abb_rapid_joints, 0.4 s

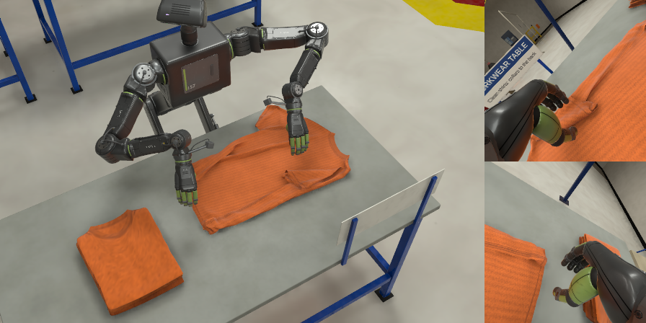R joints 62 50 -52 112 43 -97 65, 524 -264 122, 0 0 -100, 94 -34 0, 43, tips 15 18 124, 21 76 125, 4 75 125, -13 76 122, -28 78 109. L joints 106 60 -113 119 -127 42 -124, 514 183 120, 18 -8 -98, -90 38 -20, 46, tips 15 -16 124, 21 -78 125, 4 -77 125, -13 -78 122, -28 -80 109. Torso joints 354. Base. Camera 1644 -679 1721, -56 31 -77, 50 87 -1
T_ROB_R: MoveAbsJ [61.9,50.1,-52.1,112.3,42.6,-97.0,65.5], vmax, fine, tool0;
T_ROB_R: g_MoveTo 42.8;
T_ROB_R: Set_thumb [14.7,17.9,124.3];
T_ROB_R: Set_index [21.0,75.9,125.3];
T_ROB_R: Set_middle [3.5,75.5,125.5];
T_ROB_R: Set_ring [-12.5,76.4,121.9];
T_ROB_R: Set_little [-27.7,77.8,109.3];
T_ROB_L: MoveAbsJ [105.7,60.0,-112.9,119.2,-127.3,42.0,-123.8], vmax, fine, tool0;
T_ROB_L: g_MoveTo 46.2;
T_ROB_L: Set_thumb [14.5,-16.3,124.1];
T_ROB_L: Set_index [21.1,-77.7,125.3];
T_ROB_L: Set_middle [3.8,-77.4,125.4];
T_ROB_L: Set_ring [-12.7,-77.9,121.9];
T_ROB_L: Set_little [-27.6,-80.0,109.2];
Set_torso [354.1];
Set_base [0.0,0.0,0.0];

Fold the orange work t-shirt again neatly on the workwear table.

T_ROB_R: MoveAbsJ [61.8,50.2,-52.1,112.7,42.6,-97.2,65.6], vmax, fine, tool0;
T_ROB_R: g_MoveTo 43.0;
T_ROB_R: Set_thumb [14.9,18.5,124.4];
T_ROB_R: Set_index [20.9,75.6,125.3];
T_ROB_R: Set_middle [3.6,75.5,125.4];
T_ROB_R: Set_ring [-12.5,75.7,122.0];
T_ROB_R: Set_little [-27.6,77.6,109.3];
T_ROB_L: MoveAbsJ [105.8,60.3,-112.9,119.5,-127.5,42.1,-123.6], vmax, fine, tool0;
T_ROB_L: g_MoveTo 46.6;
T_ROB_L: Set_thumb [14.6,-16.5,124.1];
T_ROB_L: Set_index [21.1,-77.4,125.3];
T_ROB_L: Set_middle [3.8,-76.8,125.4];
T_ROB_L: Set_little [-27.6,-79.8,109.2];
Set_base [13.1,-7.9,0.0];
